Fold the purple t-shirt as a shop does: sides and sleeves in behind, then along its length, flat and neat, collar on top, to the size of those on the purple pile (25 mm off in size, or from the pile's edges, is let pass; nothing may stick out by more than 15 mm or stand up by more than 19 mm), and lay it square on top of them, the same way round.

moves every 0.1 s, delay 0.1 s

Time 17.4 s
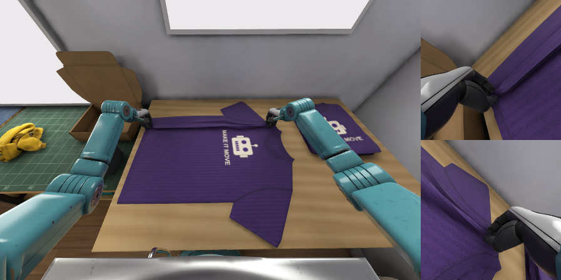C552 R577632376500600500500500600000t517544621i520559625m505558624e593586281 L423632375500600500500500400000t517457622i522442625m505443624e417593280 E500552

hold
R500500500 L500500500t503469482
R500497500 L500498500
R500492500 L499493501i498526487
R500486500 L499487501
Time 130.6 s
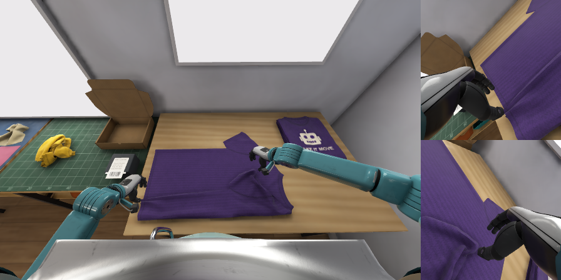C552 R557652332503600494466507594047t515516625i521577625m504578625e617577268 L428652300500600493500493400046t515484624i521423625m504423625e406602209 E500552

R509500480502504501500t500502500i500499500e511496485 L501500493t500499500i500502500m500502500
R510500476502505501500t500501500e513494482 L501500491502500500500t500495500i500503500
R512501473502505501500 L500501490502500500500t500498500i500502500m500502500
R513501471503506500500 L501501489502500500500t500495500i500503500m500502500
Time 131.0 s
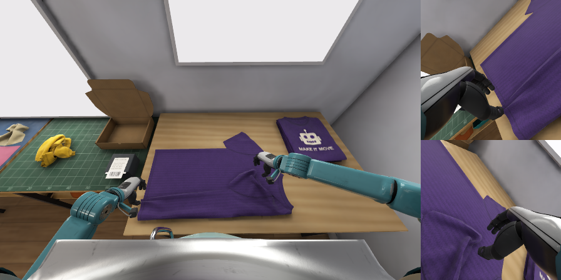C552 R560652324501600497472504596045t515517625i521577625m504577625e621575261 L428652297500600495500495400043t515482624i521424625m504424625e407601205 E500552

R513500471503506500500m500499500 L501501488502500500500t501489498i500508499m500505499
R512500472502505501500 L501502488502500500500t500498500i500502500m500501500
R513501472502505501500 L500502488502500500500t500493499i500505499m500503499
R513501473501506500500 L501503488502500500500t499505501i500498501m500500501
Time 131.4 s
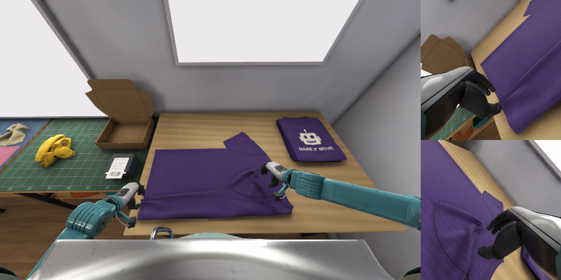C552 R565652312500600501480499598044t515517625i521576625m504576625e626573252 L428653292500600498500498400030t516474623i521430625m504428625e408598199 E500552

R512501474501506500500 L501503488502500500500t500503501i500499501m500501501
R511501476501505500500 L501503488502500500500
R511501476501504500500 L500504488502500500500t500499500i500501500m500502500
R511501477501505500500 L501504488502500500500t500499500
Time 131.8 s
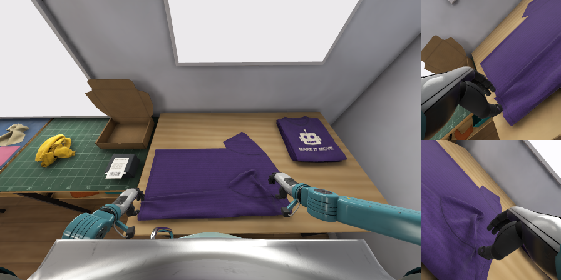C552 R570652301500600503488497599044t515517625i521576625m504576625e630569244 L429654287500600501500501400034t515477625i521429626m504428626e409595193 E500552

R511503478500505500500 L501505488502500501500t500498500i500503500m500503500
R510508480500504500500 L501509488502500500500t500495499i500504499m500502499
R509513482500504500500 L500514489502500500500t500498500i500502500m500502500
R508517484499503500500 L500516490t500495499i500504499m500502499
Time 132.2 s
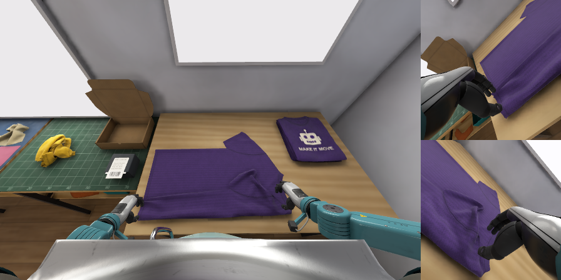C552 R575654292500600504494496600044t515517625i521576625m504576625e631566239 L429656282500600504500504400029t515475624i521432626m504431625e412592188 E500552

R506518487499503500500 L501515491501500500500t500500501i500501500m500501500
R505516491 L501513494501500500500t500496499i500503499m500502499
R503512493500501500500 L501510495501500500500t500501500i500499500m500501500
R502508495500501500500 L500507497501500500500
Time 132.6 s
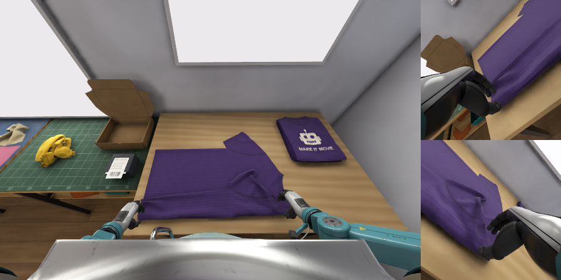C552 R577661286500600503498497600044t515517625i521576625m504576625e631568237 L429663279500600506500506400024t515472624i521434625m504433625e415591185 E500552

R502505497 L500504498i500498501
R501503499 L500502499
R500501500
hold
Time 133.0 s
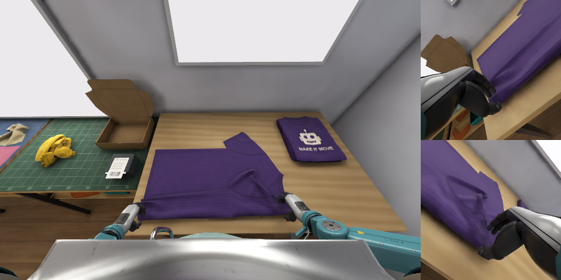C552 R578663285500600503499497600044t515517625i521576625m504576625e630569236 L429665278500600507500507400025t515473624i521433626m504433625e416591185 E500552

hold
R500502500 L500502500
R499505500e498504504 L500505499
R499508500 L500506499
R499508500 L500506500
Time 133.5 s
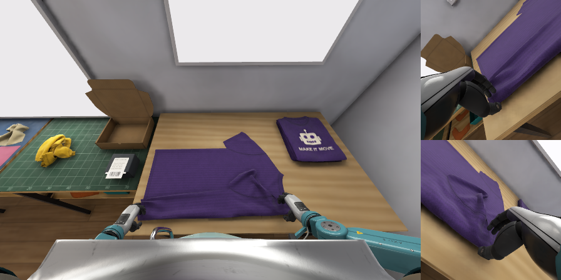C552 R578664285500600503499497600044t515517625i521576625m504576625e630570237 L429666278500600507500507400025t515473624i521433626m504433625e416591185 E500552

R499507500 L500506500
R499507500 L500506499
R499507500 L500506499
R499507500 L500505499
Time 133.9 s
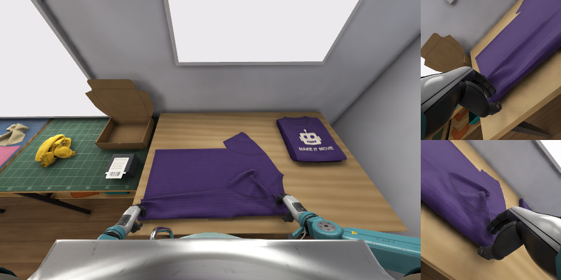C552 R578667285500600503499497600044t515517625i521576625m504576625e629572237 L429668277500600507500507400025t515473624i521433626m504433625e417592185 E500552

R499504500 L500504500
L500502500
hold
R500500500
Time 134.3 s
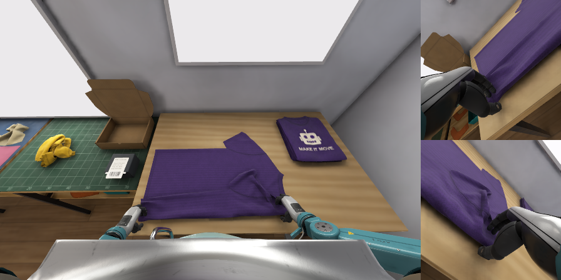C552 R577669285500600503499497600044t515517625i521576625m504576625e628573237 L429670277500600507500507400025t515473624i521433625m504433625e417592185 E500552

hold
hold
Li500500499
L500501500
hold
L500501500
hold
Li500500501m500499501
hold
L500501500
hold
L500502500
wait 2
R500501500
R500502500
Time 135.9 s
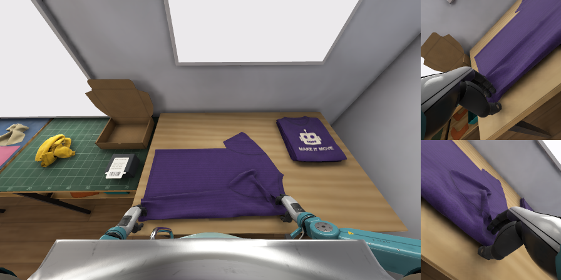C552 R577669285500600503499497600044t515517625i521576625m504576625e628573237 L429670277500600507500507400024t515473624i521434625m504433625e417592185 E500552

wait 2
Li500499500
Lm500498500
Rt500502500i500498500m500498500 Lt500499500i500501500m501500500
R500500499t500507499i500496499m500498499 Lt500497500i500503500m500502500
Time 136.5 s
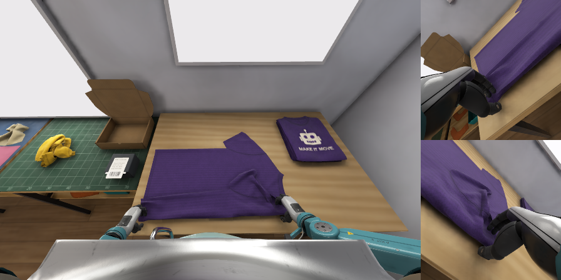C552 R577670285500600503499497600044t515517625i521576625m504576625e628574237 L429670277500600507500507400025t515473624i521433625m504433625e417592185 E500552

Rt500502500i500498500m500498500 L500501501t500499500i500502500m500502500
R500500498t500506499i500496499m500498499 Lt500496499i500503499
R500500498t501514497i500490499m500494499 Lt501488497i500508498m500504499
R500500498t500502500i500497500m500497500 Lt500499500i500501500m500501500
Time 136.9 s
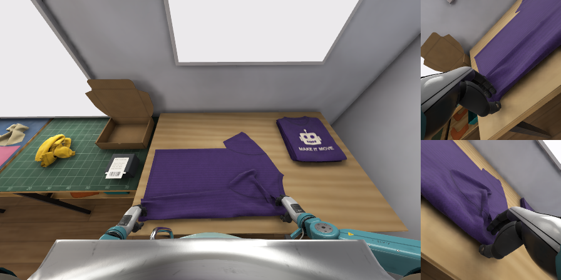C552 R577670284500600503499497600035t515523624i521572625m504573625e628574237 L429670278500600507500507400019t515470624i521436625m504435625e417593186 E500552

R500500498t501510498i500494499m500496500 L500501500t500494499i500505499m500502499
R500500498t502522493i499485496m500491498 L500501501t499505502i500498501m500500501
R500500498t504534486i499478492m500487496 Lt500498500i500502500m500501500
R500500498i499481493m500488496 Lt501489497i499508498m500504499
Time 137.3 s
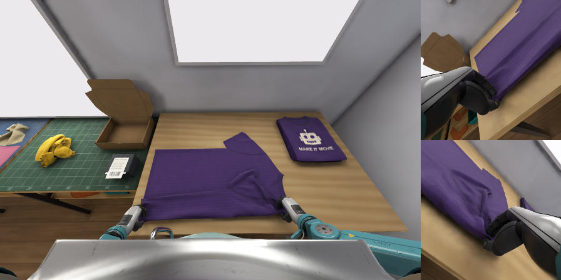C552 R577670283500600503499497600006t517541620i521559622m504565623e628573237 L429670278500600507500507400013t515466623i521439625m504438625e417593186 E500552

Rt502516493i500487496m500493498 L499501501t500501500i500499500m500499500
R500500499t501511496i500490497m500496500 Lt500496499i500502499m500501500
R500500498t501509497i500491498 Lt501491497i500506498m500504499
R500500498t500506498i499492498m501497500 L500500501t503478491i499514495m500508498
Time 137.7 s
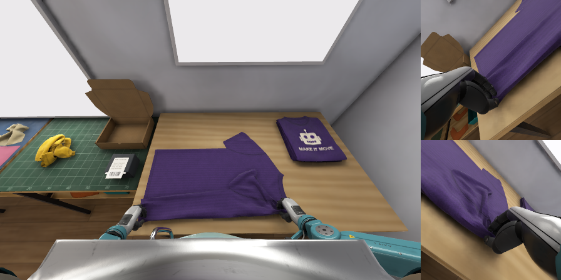C552 R577670283500600503499497600001t517543620i521559623m504560623e628573236 L429670278500600507500507400006t516462622i521442624m504439624e417593186 E500552

R500500498t500504500i500493499 Lt504472486i499519492m500510496
R500500498t499503500i500495499m500498500 Lt503478488m500508496
R500500498t500505499i500494499m500497500 L500500501t504481490m500505498
R500500498t500510496i499491497m500496499 Lt504485492i499516493
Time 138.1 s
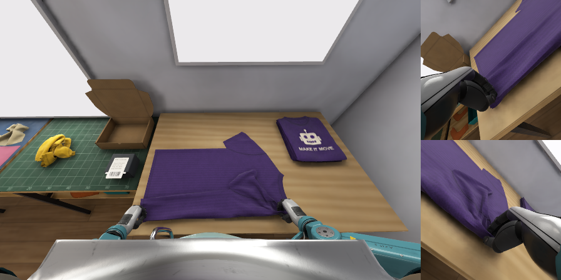C552 R577670282500600503499497600002t517542622i521559624m504559624e628573236 L429670278500600507500507400000t515450619i521445623m504447621e417593186 E500552

Rt501513495i499489496m500494498 L500501502t504486494i499515494m501503500
R500500498t502519492i499485494m500492497 Lt503487494i499514494
Rt502523489i499482492m500491496 L500500501i500515494m500503499
R500500498t503529484i499477489m501489495
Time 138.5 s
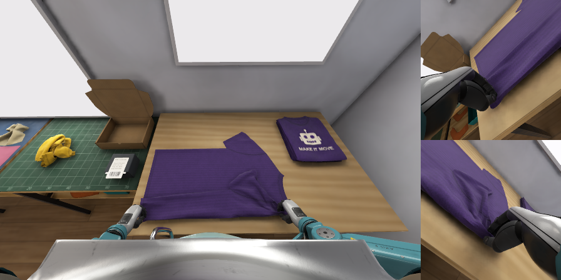C552 R577669281500600503499497600001t516542622i520558625m504558624e628573236 L429670279500600507500507400000t514452620i520445624m505448623e417593187 E500552

R500500498t504530483i500476489m501489495 L500501501t504482491i500517493m500505498
R501500498 Lt505476486i498521490m501507497
R500500498t503531482i498476488m500488494 Lt505475485i496520489m501508496
R500500499i498475488m500487494 L500500501i495515492m501509496
